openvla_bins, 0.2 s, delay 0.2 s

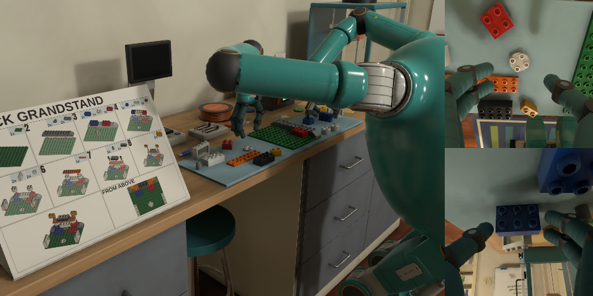R 389 -130 1560, 43 48 77, -78 -24 58, 58, tips 0 -38 145, 12 37 146, -12 37 146. L 80 -57 1271, 0 93 38, 70 -27 66, 57, tips 0 38 146, 12 -36 147, -12 -37 147. Base. Camera 494, 0 -93 -37

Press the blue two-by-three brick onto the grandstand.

128 128 128 128 128 128 94 128 130 128 128 127 128 128 127 128 128 128 128 128 128 128 116 128 128 128 128 128 128 128 128 128 128 128 128
